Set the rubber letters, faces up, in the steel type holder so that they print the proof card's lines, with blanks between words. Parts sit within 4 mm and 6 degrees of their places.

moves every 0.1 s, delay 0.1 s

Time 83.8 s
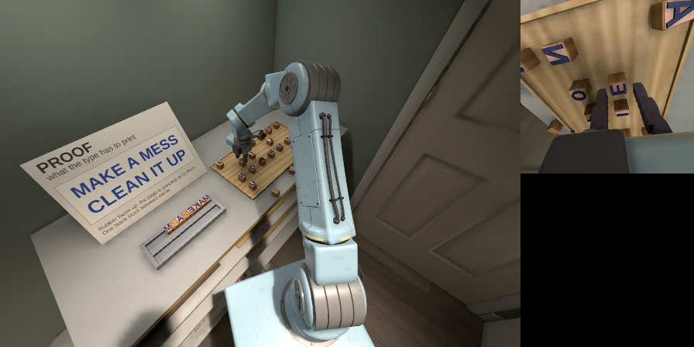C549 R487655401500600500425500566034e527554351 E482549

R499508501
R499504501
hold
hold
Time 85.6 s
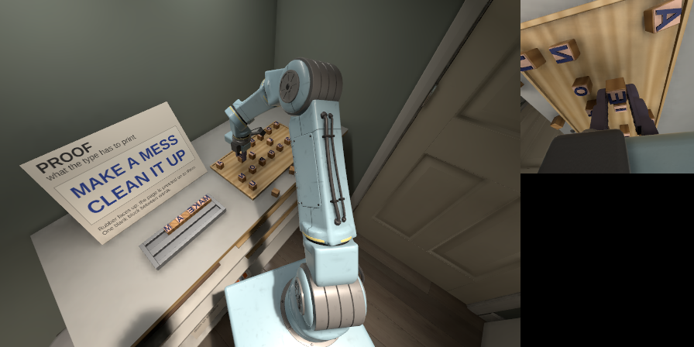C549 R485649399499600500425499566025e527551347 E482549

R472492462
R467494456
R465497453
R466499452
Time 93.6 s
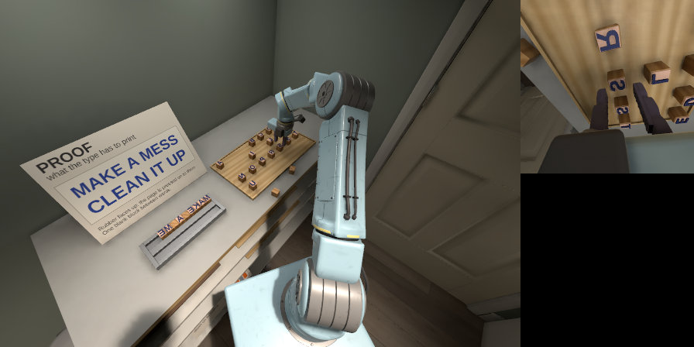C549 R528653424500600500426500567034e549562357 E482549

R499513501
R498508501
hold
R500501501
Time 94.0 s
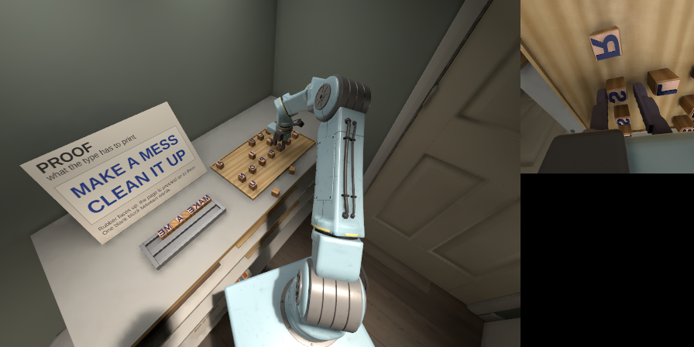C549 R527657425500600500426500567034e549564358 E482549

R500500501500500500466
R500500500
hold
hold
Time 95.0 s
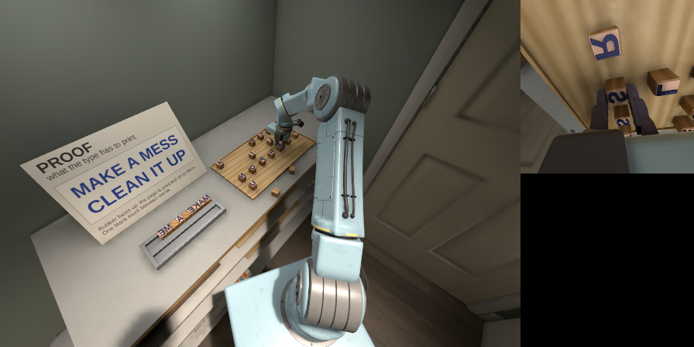C549 R527657425500600500426500567025e549565359 E482549

R497479497
R493479493
R484482483
R475487473
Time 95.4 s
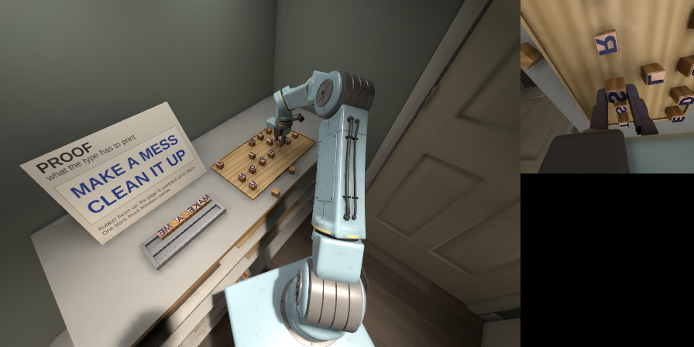C549 R526649423500600500426500567025e548560355 E482549

R465492464
R459495458
R456497454
R456499453
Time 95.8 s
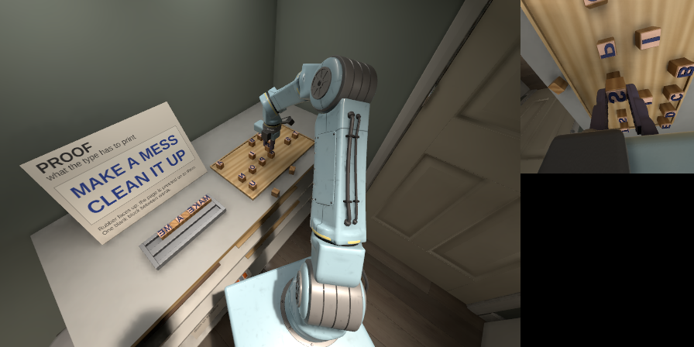C549 R509645406500600500426500567025e539548345 E482549

R456500454
R456499454
R456499454
R456500454
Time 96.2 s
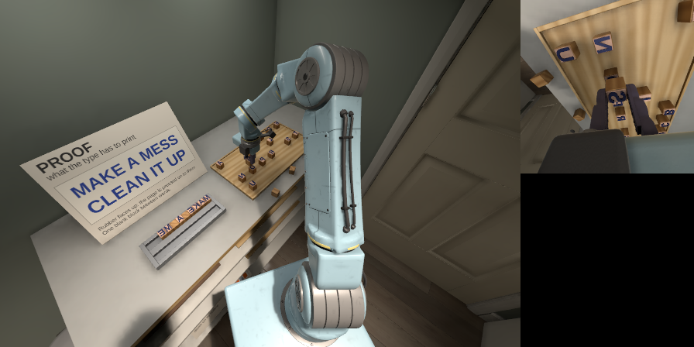C549 R490645386500600500426500568025e528541337 E482549

R457500455
R457499455500499500500
R456500453
R455500453
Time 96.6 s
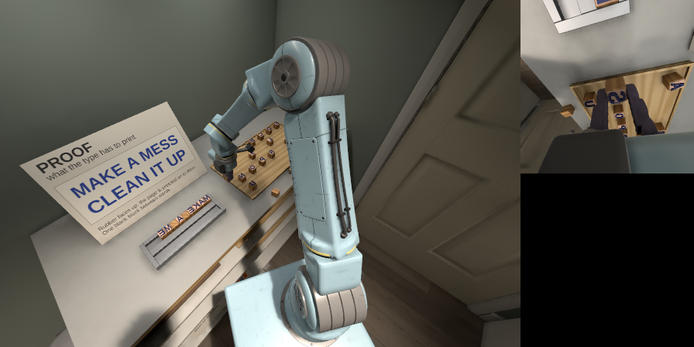C549 R471645366500600500426500567025e517538330 E482549

R456500454
R457500455
R456501454
R456501454
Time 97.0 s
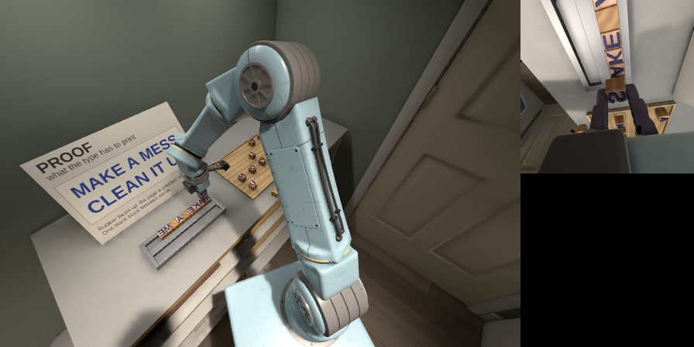C549 R454645348500600500426500567025e508538325 E482549

R456502454
R457503455
R462504460
R468503466
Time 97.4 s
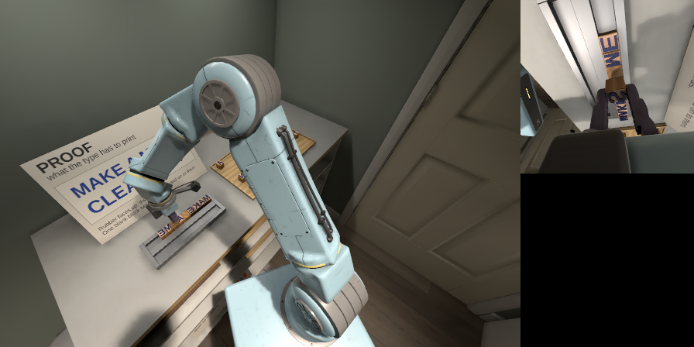C549 R433646325500600500426500567025e491541317 E482549

R478502476
R486501486
R494500495
hold
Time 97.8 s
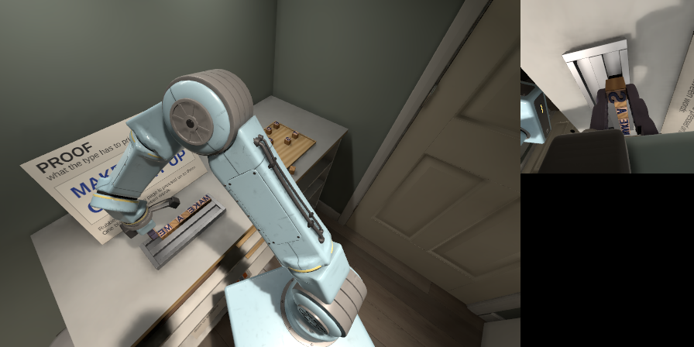C549 R424647316500600500426500567025e485543314 E482549

R500500500
hold
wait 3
R500505500
R500510499
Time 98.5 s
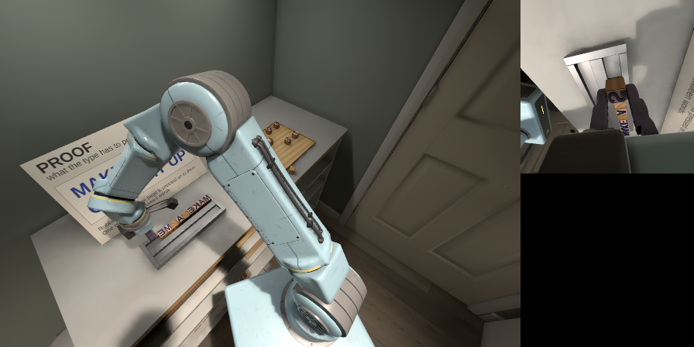C549 R424647316500600500426500567025e485543314 E482549

R500513499
R500513500
R500513501
R500512500
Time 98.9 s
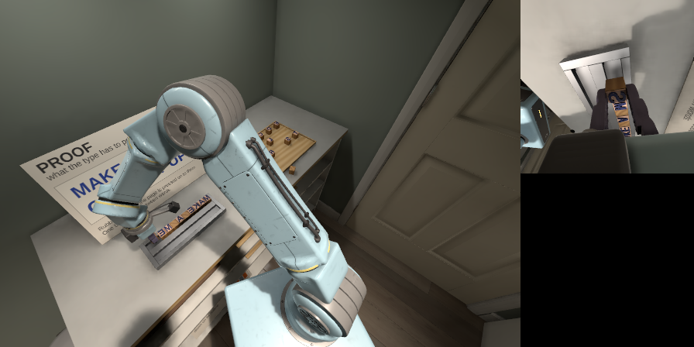C549 R424652316500600500426500567025e483545315 E482549

R502510501
R502508502
R502506502
R501504501
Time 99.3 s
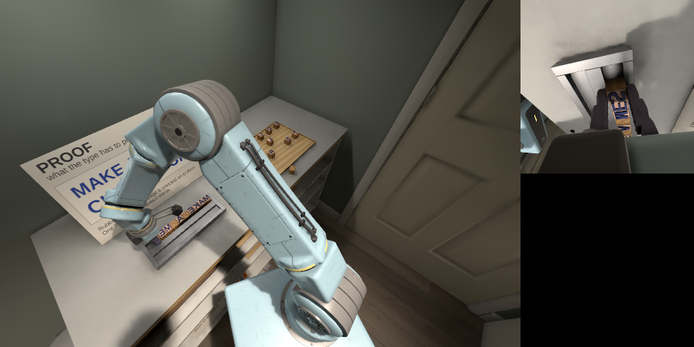C549 R424657317500600500426500567025e481548316 E482549

hold
R500501500
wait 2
R500501500500500500510
R500501500500500500509
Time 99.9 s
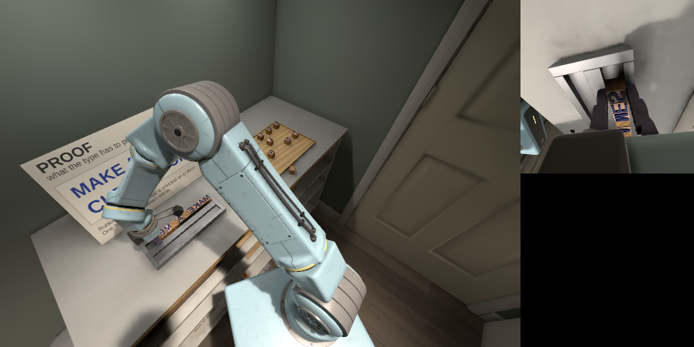C549 R424657317499600500426500567025e481548316 E482549

hold
hold
R500499500
R501496499
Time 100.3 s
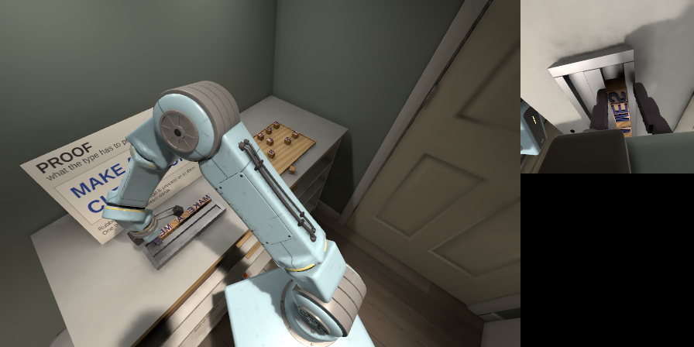C549 R424657317500600500426500567034e481548316 E482549

R501491499
R500485500
R501484502
R504487504
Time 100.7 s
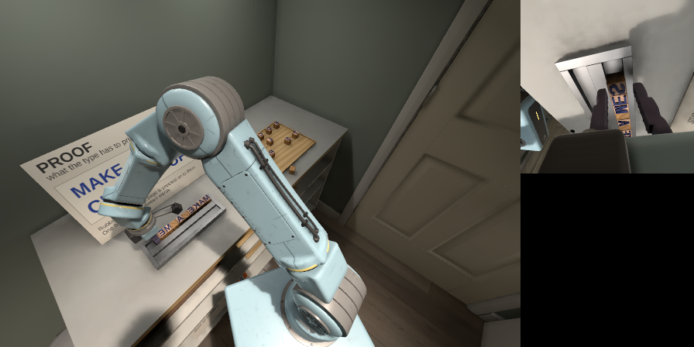C549 R425652317499600500426500567034e484545315 E482549

R511490512
R521492522
R531495533
R538497541
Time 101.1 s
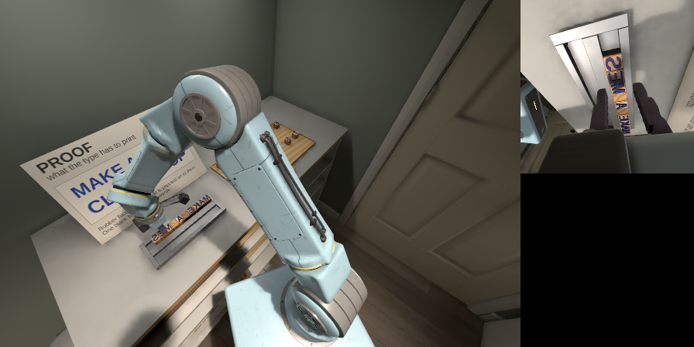C549 R433648326500600500426500567034e492541318 E482549

R542498544
R545499546
R544500546
R544500547
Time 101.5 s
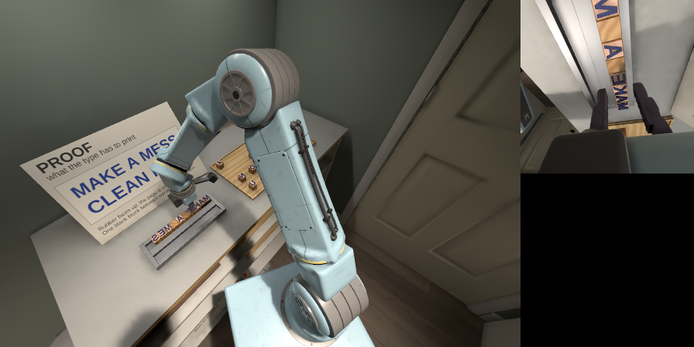C549 R452648346500600500426500567034e506539325 E482549

R544500546500499500500
R543500545
R543501546
R543501546
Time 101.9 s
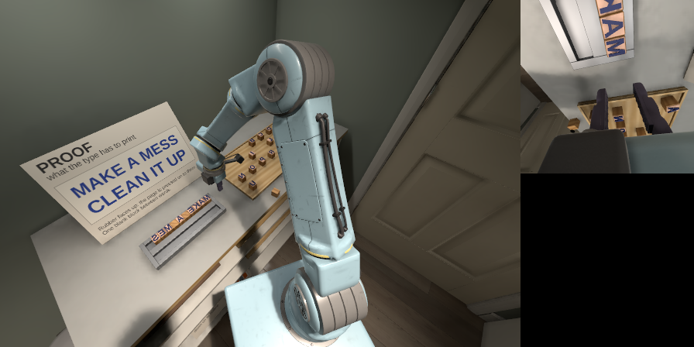C549 R472648366500600500425500566034e519540333 E482549

R543500546
R543500546
R544501546
R543500545
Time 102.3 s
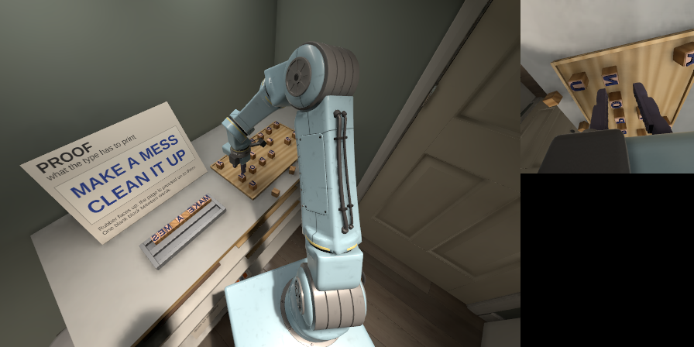C549 R488648384500600500425500566034e528542338 E482549

R544500547
R544501547
R544501546
R544501546
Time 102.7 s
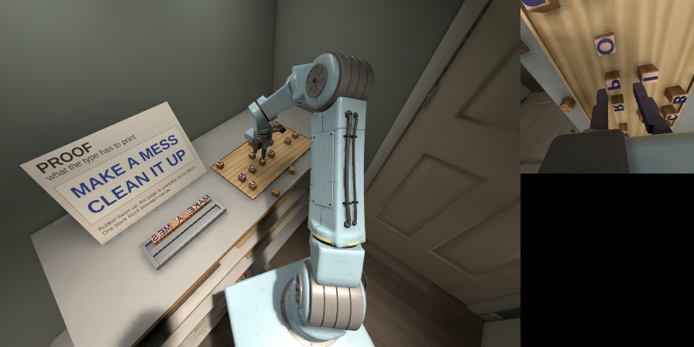C549 R510648407500600500425500566034e542551348 E482549

R543502546
R543503546
R541503543
R535502536
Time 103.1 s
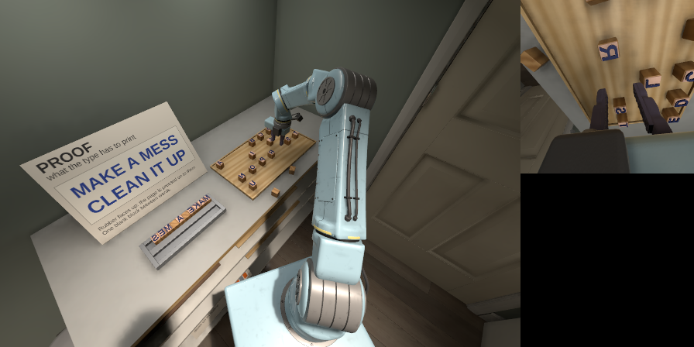C549 R529649426500600500425500566034e550562357 E482549

R526501529
R517501519
R510501510
R504501504
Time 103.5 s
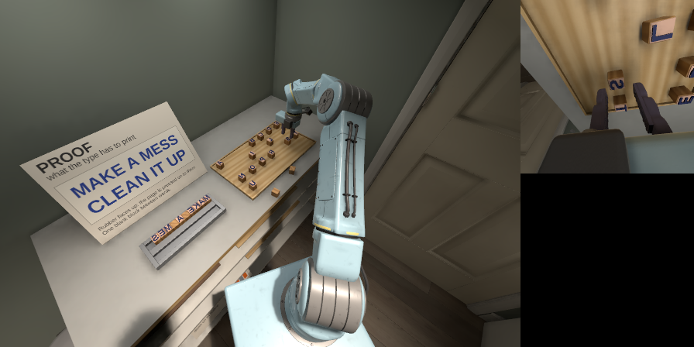C549 R538649436500600500425500566034e552570361 E482549

hold
hold
hold
hold
R500505499500501500500
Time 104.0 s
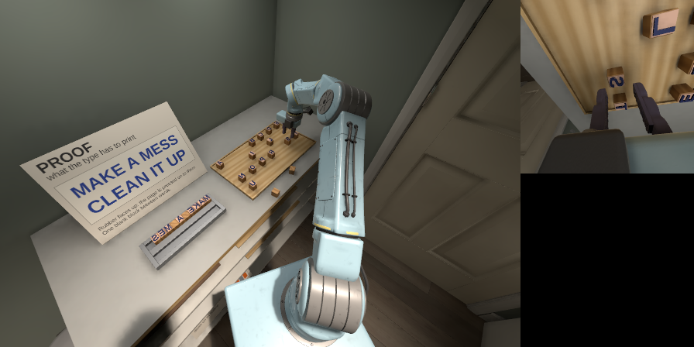C549 R538649436500600500425500566034e552570361 E482549

R499511499
R499515499500501500500
R499516500
R499512500
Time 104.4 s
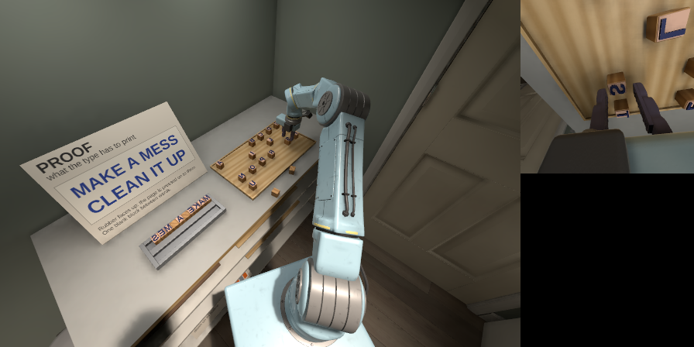C549 R537655436500600500426500567034e552572363 E482549

R499508501
hold
hold
R500500500500500500466
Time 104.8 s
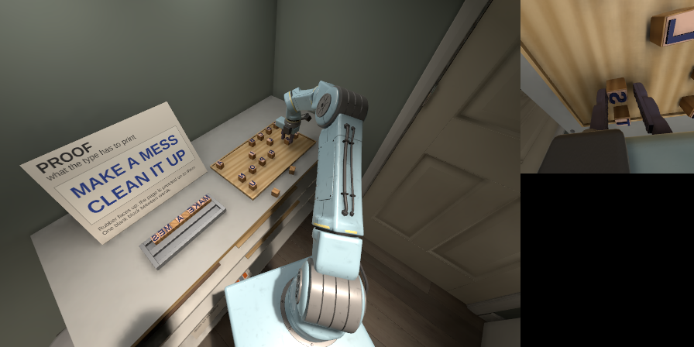C549 R537657436500600500426500567034e552573363 E482549

hold
hold
hold
hold
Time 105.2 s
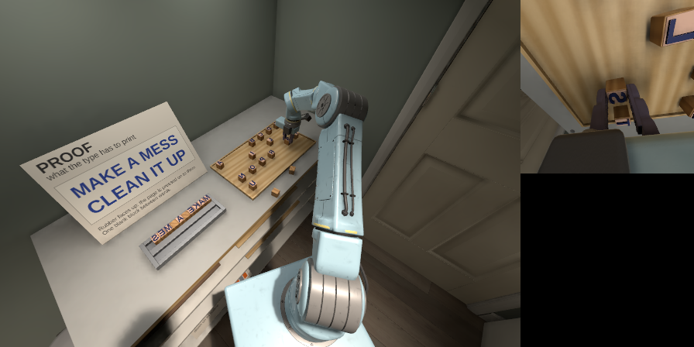C549 R537657436500600500426500567025e552573363 E482549

hold
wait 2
R500491500
R499482500
R497478497
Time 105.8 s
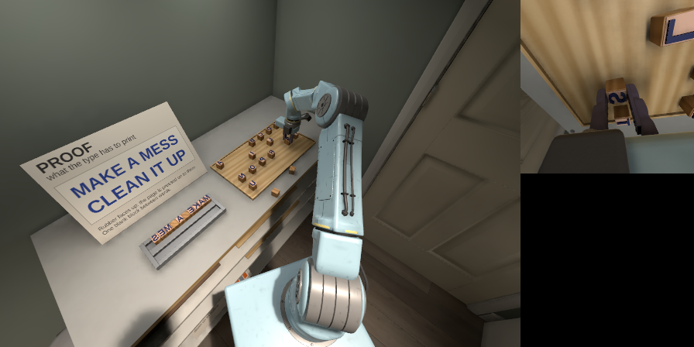C549 R537655436500600500426500567025e552571362 E482549

R494479493
R485483484
R476487475
R466491465
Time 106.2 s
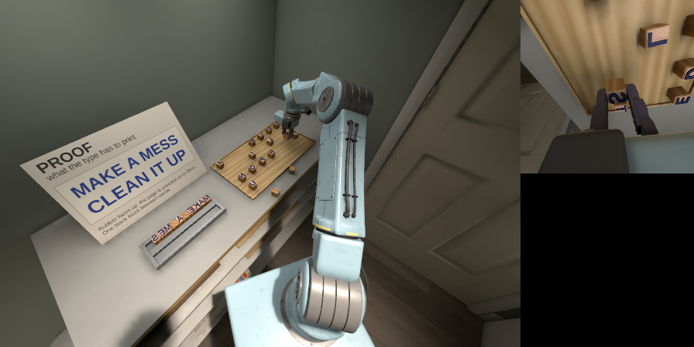C549 R534647432500600500426500567025e551566359 E482549

R461495459
R458497456
R458499455
R458500456
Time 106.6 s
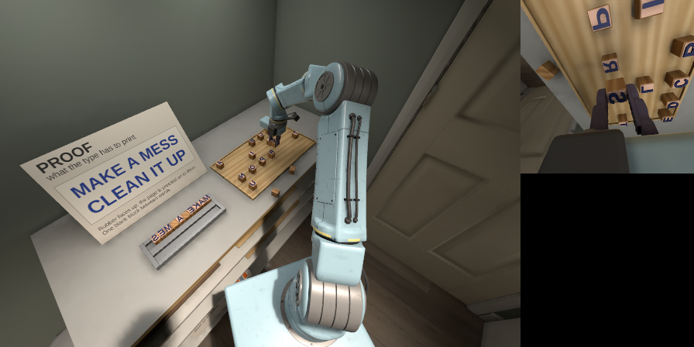C549 R518645415500600500426500567025e545553350 E482549

R459499457
R459499456
R459500456
R459500457
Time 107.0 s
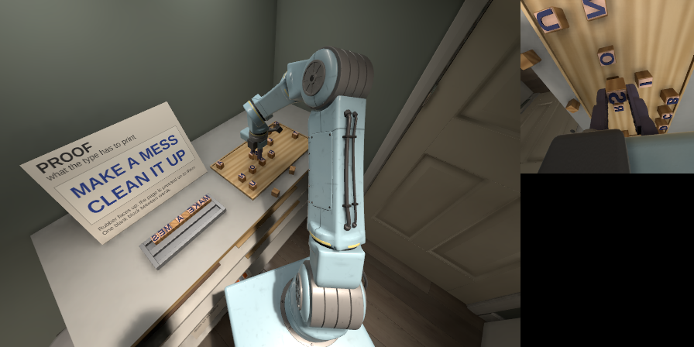C549 R499645396500600500426500567025e535545342 E482549

R457499455
R458499456
R459500456
R458500456
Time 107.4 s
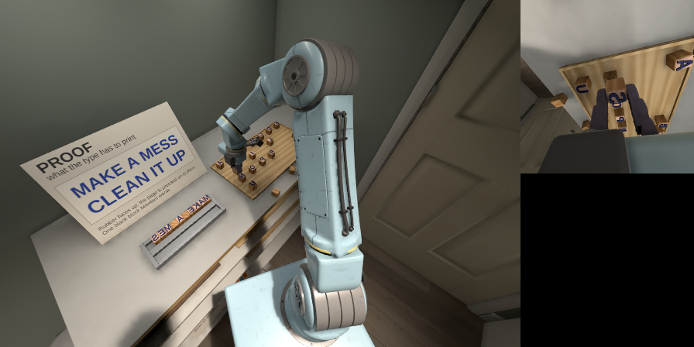C549 R478645374500600500426500567025e522539333 E482549

R459500456
R458500455
R457499455500499500500
R458500457
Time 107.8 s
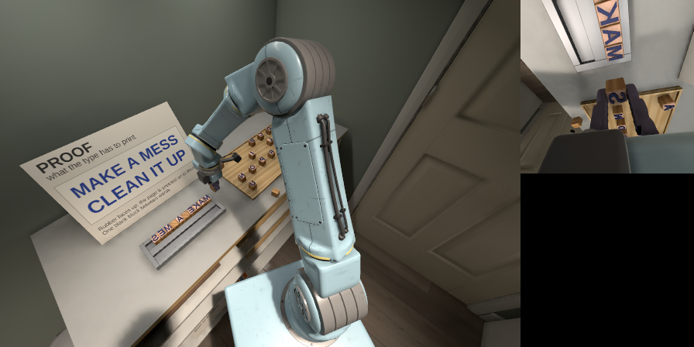C549 R460645354500600500426500567025e510538326 E482549

R459500457
R459501456
R458502455
R459503457
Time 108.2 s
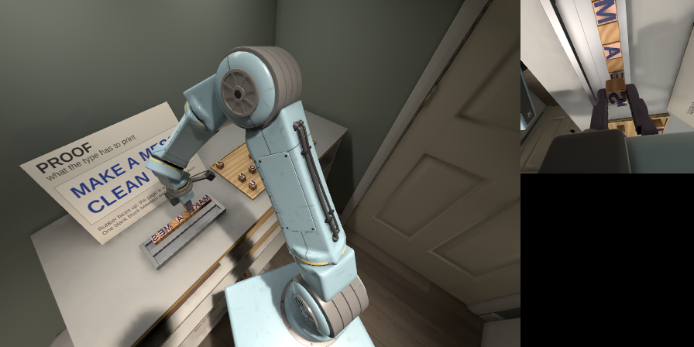C549 R442645335500600500425500567025e498539320 E482549

R459503457
R463503461
R470503468
R479502478
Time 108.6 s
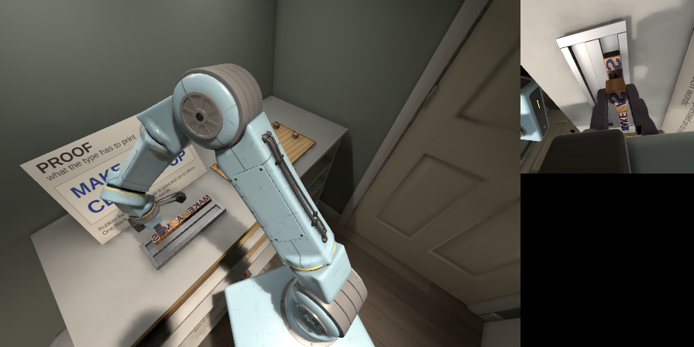C549 R425646317500600500425500567025e486543314 E482549

R487501486
R494501494
hold
hold
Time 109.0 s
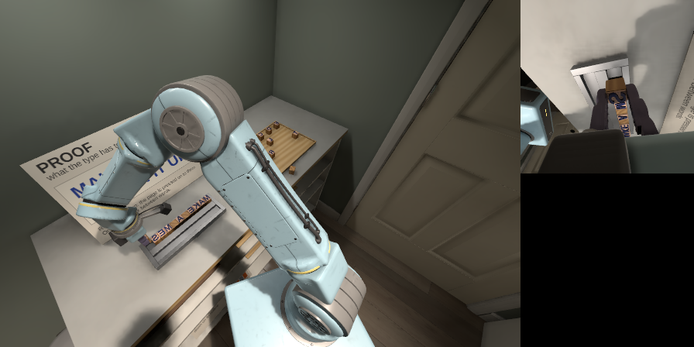C549 R420647312500600500425500567025e483544312 E482549

hold
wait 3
R500504500
R500509500
R500512500
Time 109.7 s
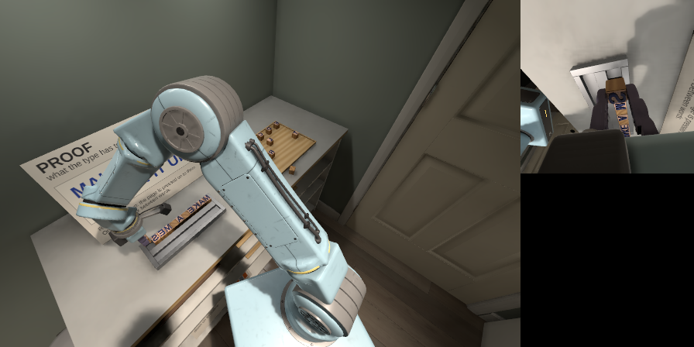C549 R420648312499600500425500567025e482545313 E482549

R500513500
R500510500
R501507501
R501506501
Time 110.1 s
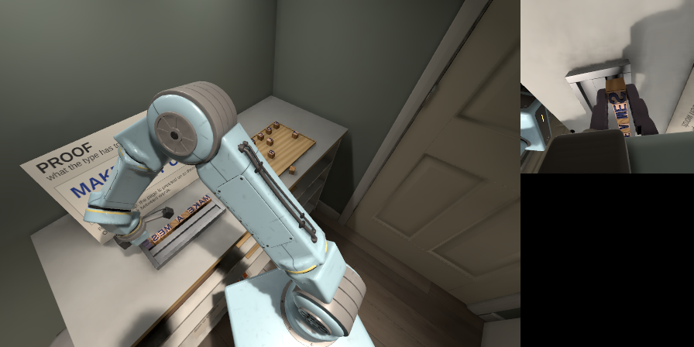C549 R420653312500600500425500567025e480547313 E482549

R500508500
R500507499
R500507500
R500506501
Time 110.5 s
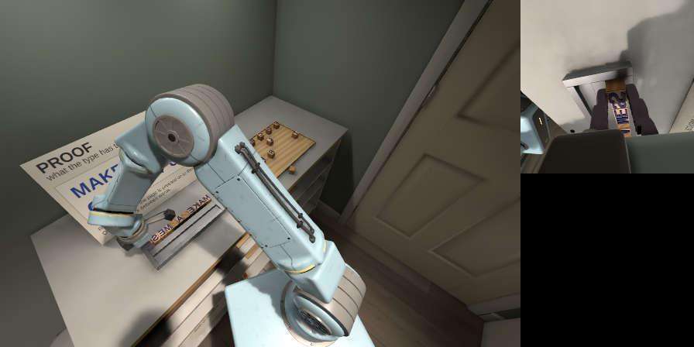C549 R420656312500600500425500567025e478548314 E482549

R500504500
hold
hold
R500500500500500499510
